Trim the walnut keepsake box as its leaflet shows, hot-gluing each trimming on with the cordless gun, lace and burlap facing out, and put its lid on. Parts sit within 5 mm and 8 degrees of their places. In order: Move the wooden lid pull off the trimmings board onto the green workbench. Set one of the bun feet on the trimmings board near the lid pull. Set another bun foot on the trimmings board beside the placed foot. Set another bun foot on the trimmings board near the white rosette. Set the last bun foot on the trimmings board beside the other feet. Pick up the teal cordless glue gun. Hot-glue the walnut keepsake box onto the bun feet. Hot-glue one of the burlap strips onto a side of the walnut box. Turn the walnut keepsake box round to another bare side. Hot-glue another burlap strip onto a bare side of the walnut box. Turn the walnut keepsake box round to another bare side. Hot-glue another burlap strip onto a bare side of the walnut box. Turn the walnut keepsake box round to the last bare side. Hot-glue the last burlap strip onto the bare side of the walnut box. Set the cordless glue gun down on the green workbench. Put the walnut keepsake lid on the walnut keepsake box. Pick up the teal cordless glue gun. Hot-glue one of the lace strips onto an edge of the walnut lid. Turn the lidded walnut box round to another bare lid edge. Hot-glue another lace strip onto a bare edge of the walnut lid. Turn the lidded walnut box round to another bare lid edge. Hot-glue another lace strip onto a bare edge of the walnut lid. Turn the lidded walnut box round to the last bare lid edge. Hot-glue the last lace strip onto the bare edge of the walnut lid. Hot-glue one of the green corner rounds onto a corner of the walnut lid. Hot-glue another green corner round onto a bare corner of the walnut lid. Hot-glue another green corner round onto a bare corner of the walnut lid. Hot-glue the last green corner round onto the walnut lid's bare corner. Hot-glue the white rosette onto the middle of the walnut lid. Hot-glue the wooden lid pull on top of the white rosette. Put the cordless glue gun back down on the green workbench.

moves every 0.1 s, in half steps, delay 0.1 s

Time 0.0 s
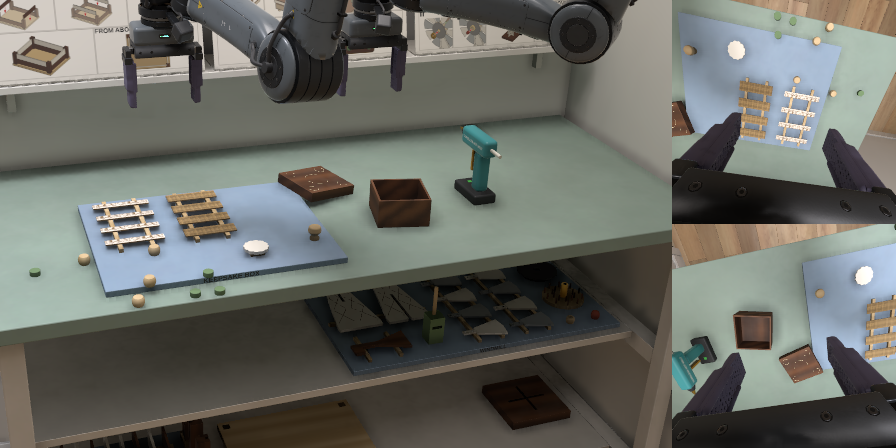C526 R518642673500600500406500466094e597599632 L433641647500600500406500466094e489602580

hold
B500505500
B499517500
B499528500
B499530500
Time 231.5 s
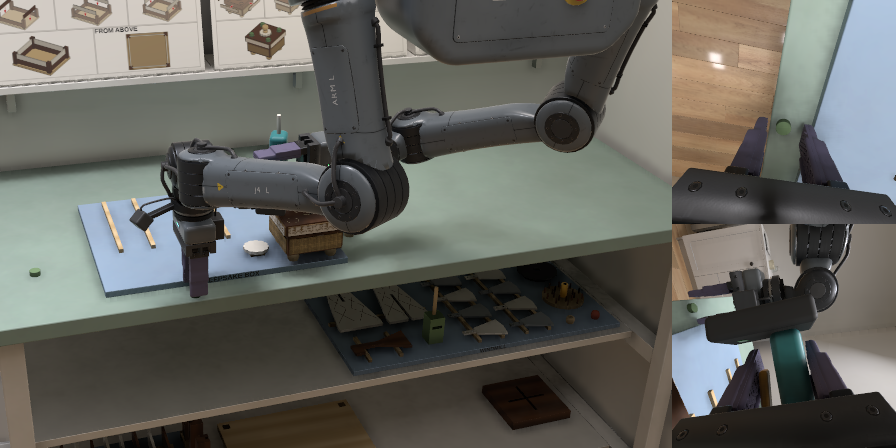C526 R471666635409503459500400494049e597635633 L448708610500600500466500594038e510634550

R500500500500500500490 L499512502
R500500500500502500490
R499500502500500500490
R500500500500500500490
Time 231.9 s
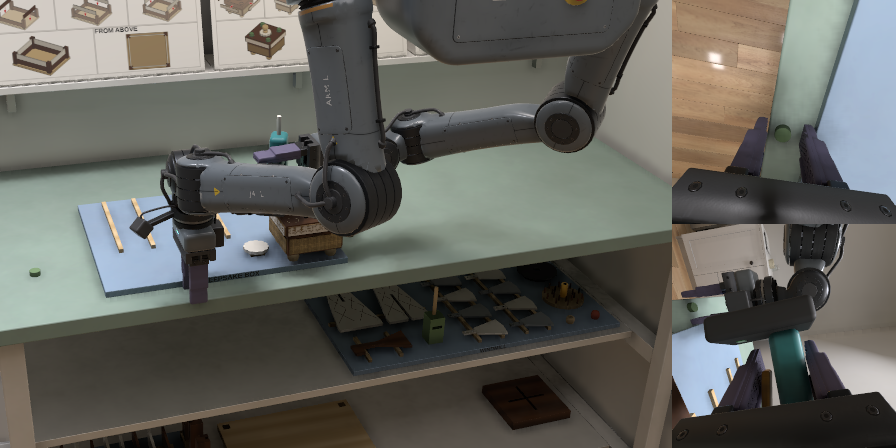C526 R471666635409503459500400494047e597635633 L448710610500600500466500594038e509634550

L500500500500500500462
hold
hold
hold
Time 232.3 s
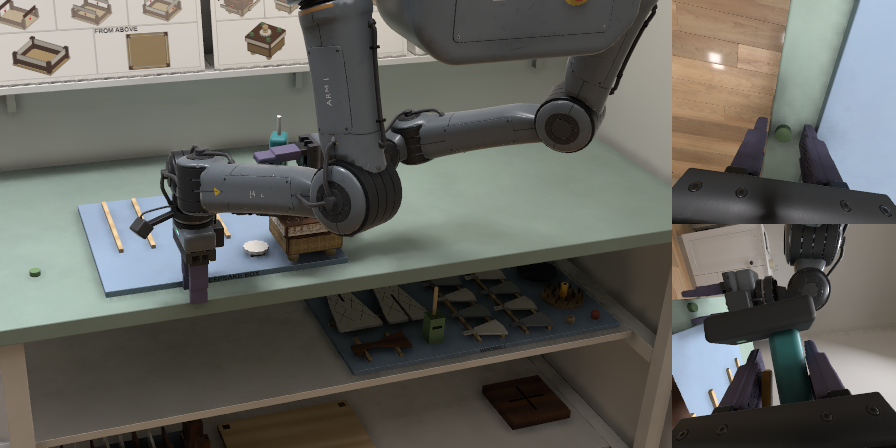C526 R471666635409503459500400494047e597635633 L448710610500600500466500594030e509634550

hold
hold
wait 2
R500498500500500500509 L500498500500500500509
hold
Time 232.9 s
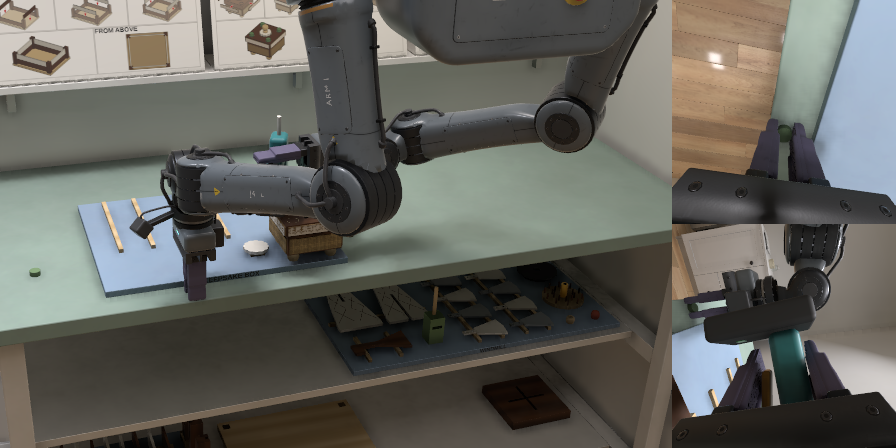C526 R471666635409503459500400494047e597635633 L448710610500600500466500594016e509634550

hold
hold
R500500500
R500500500500500500509
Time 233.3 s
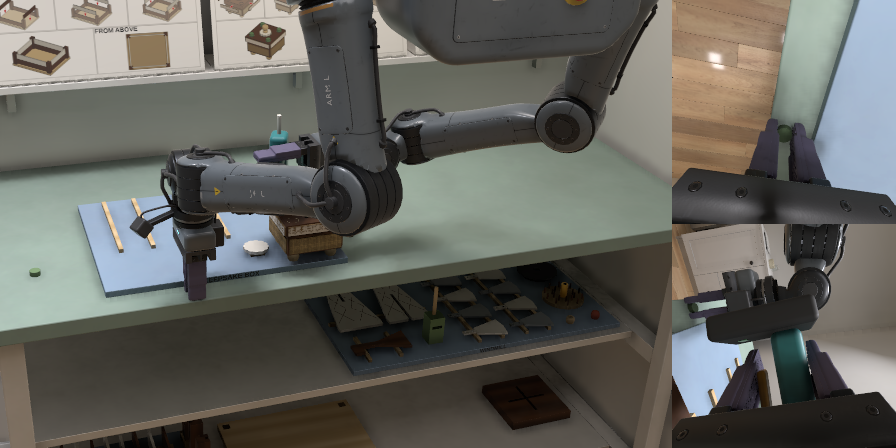C526 R471666635409503459500400494050e597635633 L448710610500600500466500594017e509634550

R500498500 L500492500
R500496500500500500509 L500484504
R506488500 L505474519504502506500
R516482502 L512468540509506515500
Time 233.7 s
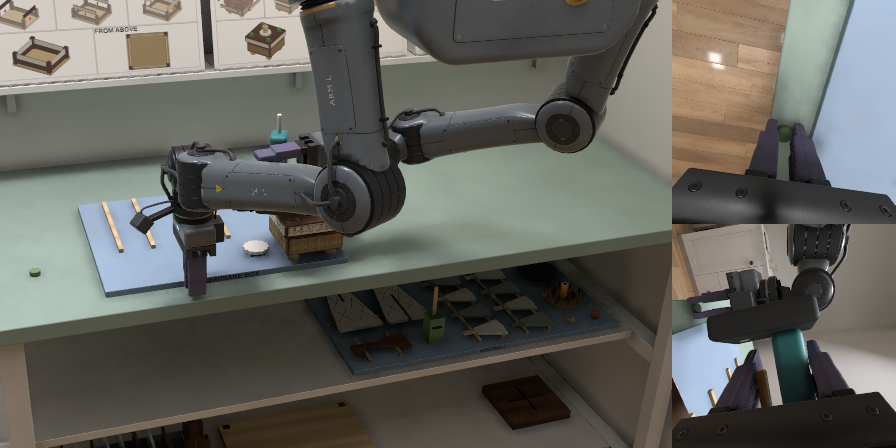C526 R472665635409503459500400494052e598636632 L448706612498600502466498594017e510634549

R543484507504502500500 L526468563510506522500
R569488511507504499500 L540468582510504522500
R593492517509504499500 L556462584506502516500
R608498521511504500500 L563452583500498506500
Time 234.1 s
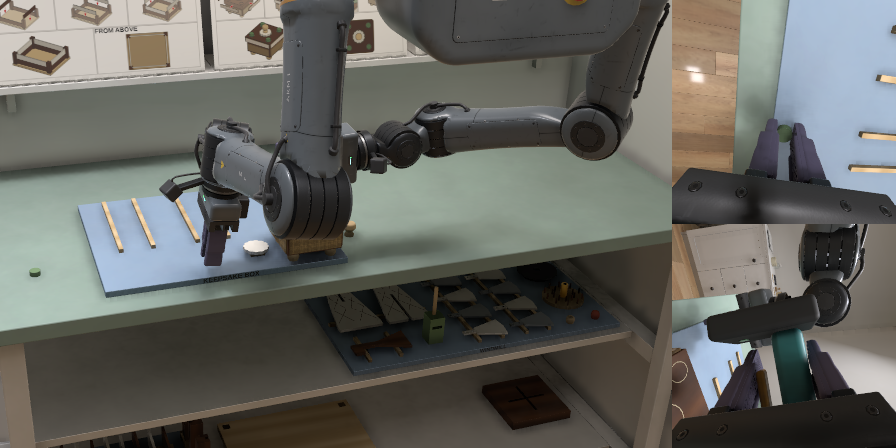C526 R486662637408506462499401489052e612637629 L456698628483598508470487595017e487631537

R616500524512506498500 L568446580495496496500
R616500524512506498500 L571444579493496486500
R606500520511504500500 L572450578492496482500
R590500518508504501500 L569456574493498480500
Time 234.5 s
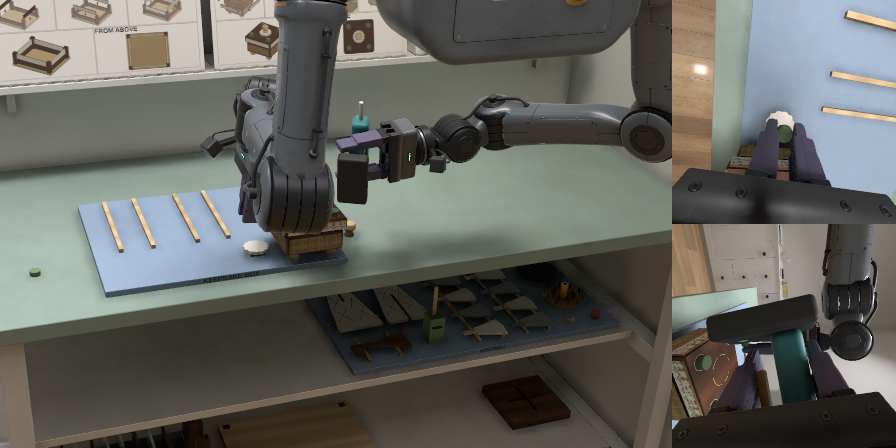C526 R511662642406510466497402480052e634634625 L472687645490599503467494594017e492637555

R558500511504504500500 L553468559494500482500
R531500504503502499500 L536482539496500488500
R511498500 L516492518
hold
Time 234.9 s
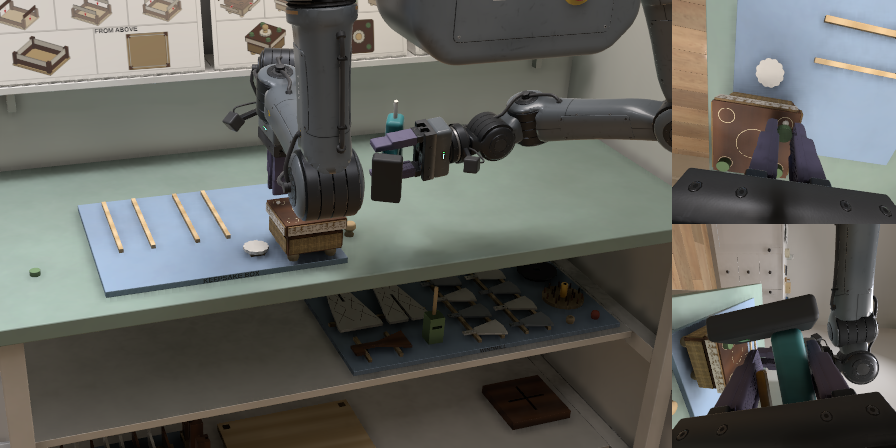C526 R520662644406511468496403477052e642631623 L480682655500600500466500594017e499638567

L500500500501500498500
hold
L499500502500500500500
L500500500499500502490
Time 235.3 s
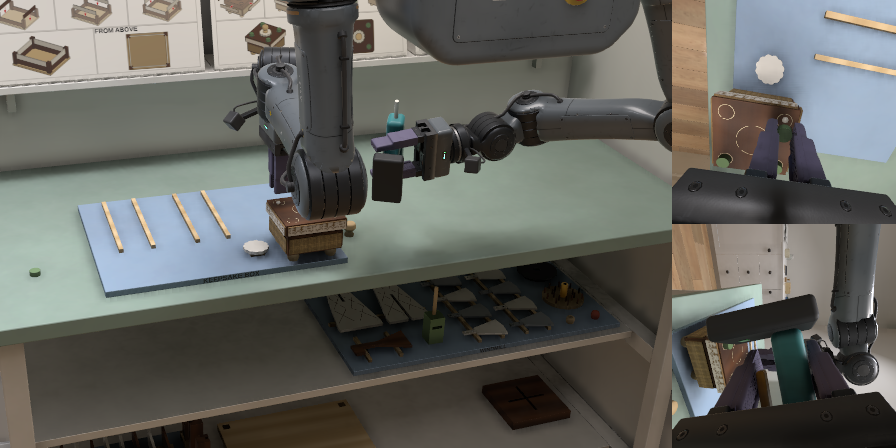C526 R520662644406511468496403478052e642631623 L480682655500600500466500594017e500638567

L498506499
L498512499
L500520500
L500526500
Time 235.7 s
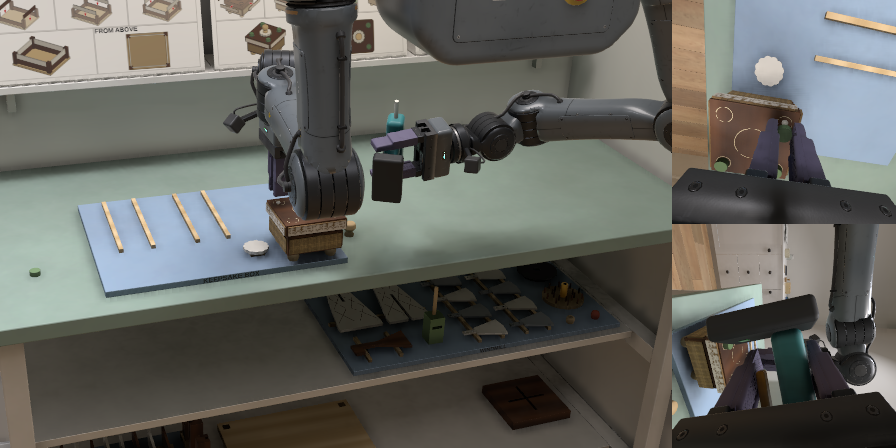C526 R520662644406511468496403478052e642631623 L480684655500600500466500594016e499638567

L500522500
L500516500
L500508500
L498502499500500500513
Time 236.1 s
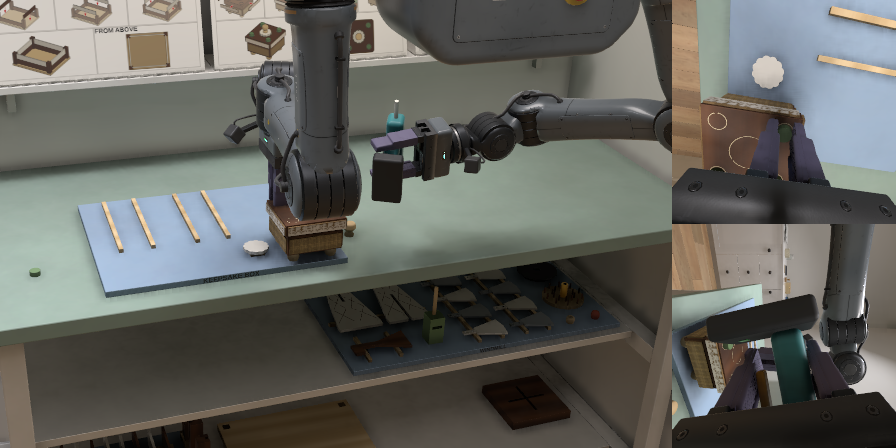C526 R520662644406511468496403478052e642631623 L480688655500600500466500594016e498638566

hold
L500502500
hold
hold
hold
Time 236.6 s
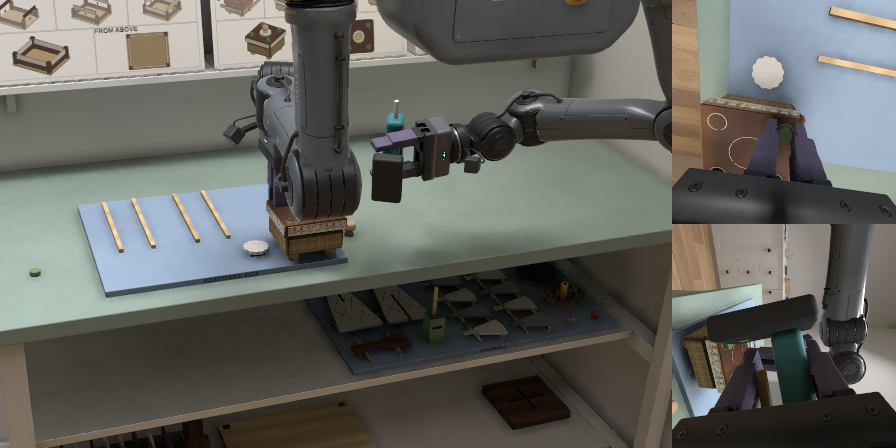C526 R520662644406511468496403478052e642631623 L480688655500600500466500594029e498638566

hold
hold
R486500492500500500507 L500490500
R467502480497498501500 L496482498
R439502464493496501500 L481476494499500502500
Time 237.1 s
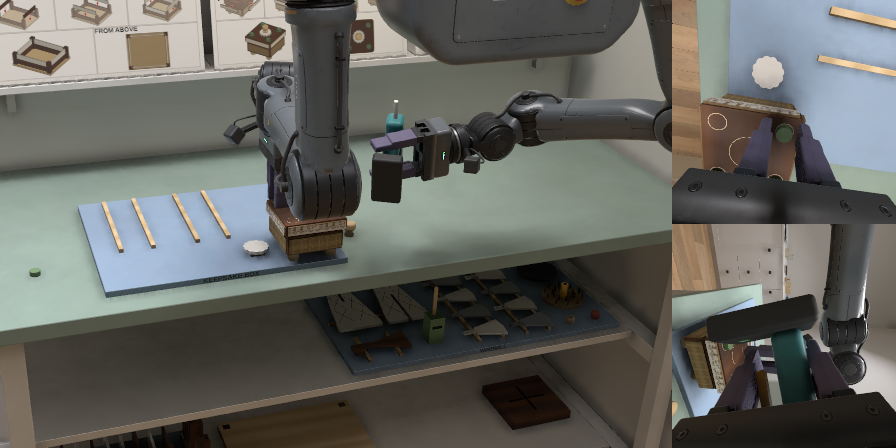C526 R518662643406511468496403478052e639632623 L480687655500600500466500594029e498638567

R417502450489496500500 L461476490498500504509
R404502440488494502500 L427492483498502506500
R401504437488494502500 L402508474497502507500
R401504437488494502500 L391516470497502507500
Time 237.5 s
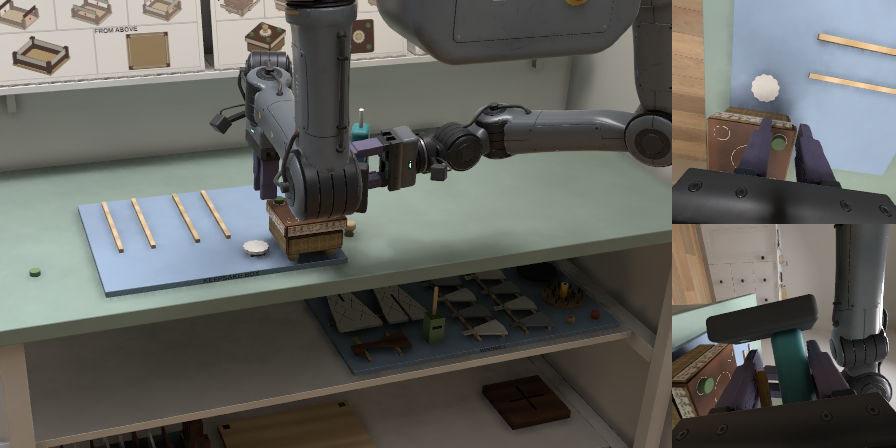C526 R499663631407507463499401485051e623637621 L468684651497600499467500594032e496638567

R404502438489494500500 L388520468496502505500
R421502450491496501500 L388520468497502503500
R442502463493498501500 L389518471497502501500
R469500481 L391520470
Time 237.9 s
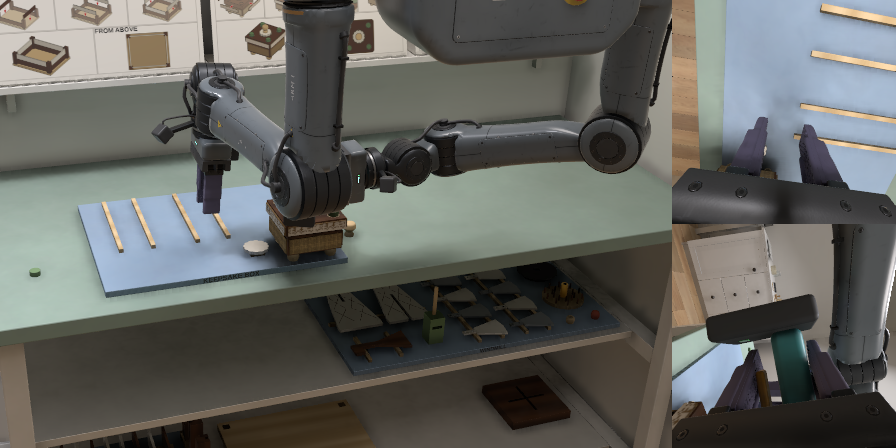C526 R480664619409503459500400493051e608638619 L443688644494600496468502595038e492638570

L389520469498500499500
R502500501 L390520467499500497500
L390520467499500497500
L391522465499498497500
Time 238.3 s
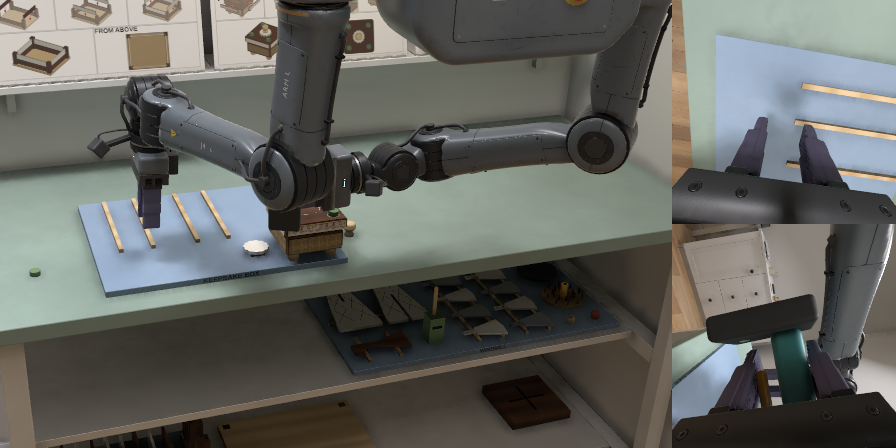C526 R478664617409503459500400494051e607638618 L419693637496600495469503595038e483638577

L393522466502498496500
L394522464503498497500
L396524463505498498500
L402522464505498498500
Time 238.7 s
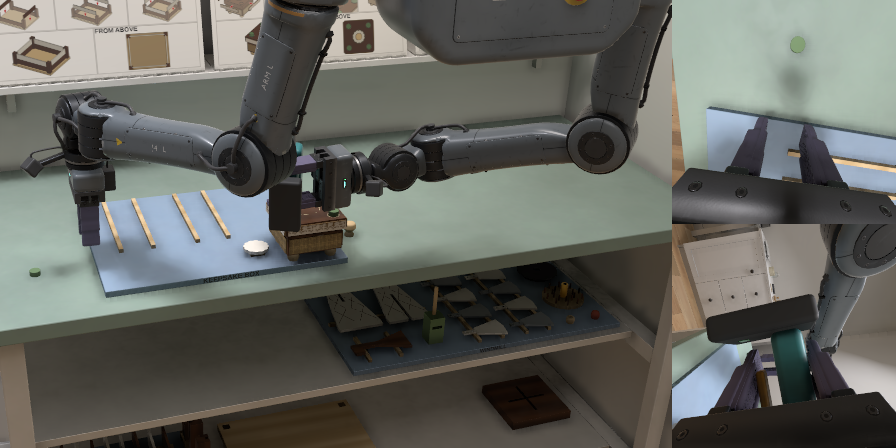C526 R478664617409503459500400494051e607638618 L395698629499600497467503594038e468634582

L417520470504496500500
L445514481504498502500
L474508489
L491504496
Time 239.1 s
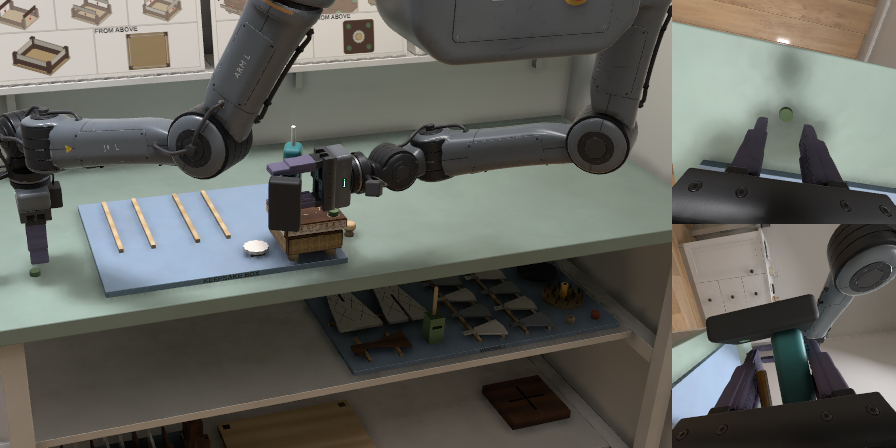C526 R477664617409502459500400494051e607638619 L380702623500600500466500594038e457629583

hold
L500498500
hold
R500500500500498500490 L502502501
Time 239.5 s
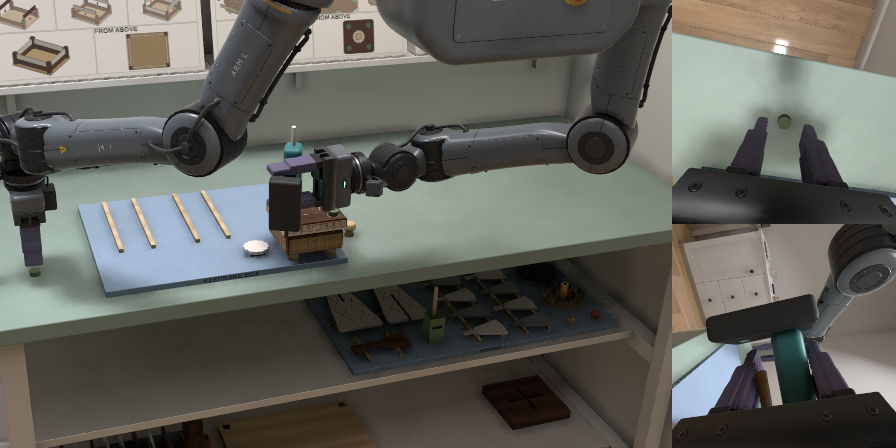C526 R478664617409502459500400494051e607638619 L379702623500600500466500594038e457629583

R500502500 L500508500
R498506499498500499500 L498516499
R498508499 L500526500
R500506500498500499500 L500532500e496498505
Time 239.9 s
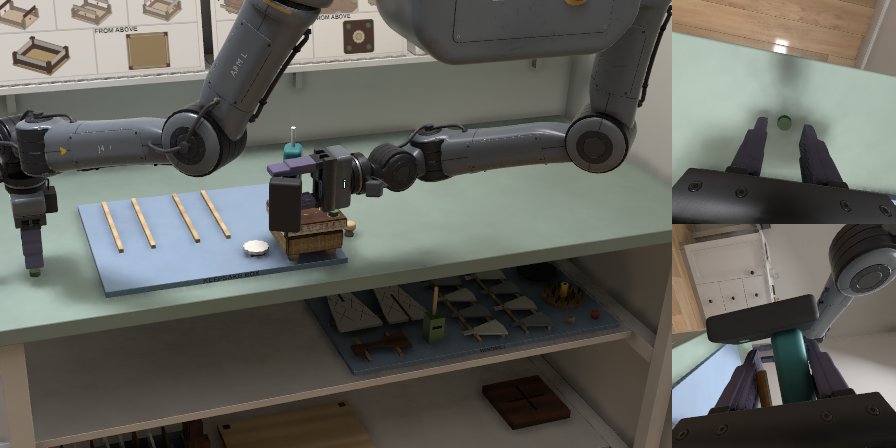C526 R477665617409502459500400495050e606638619 L379705623500600500466500594038e456629582

R502502501498500499490 L499526502
R502500501500500500490 L501516503
R500500500500500500490 L500506500500498500500
R498500499500500500490
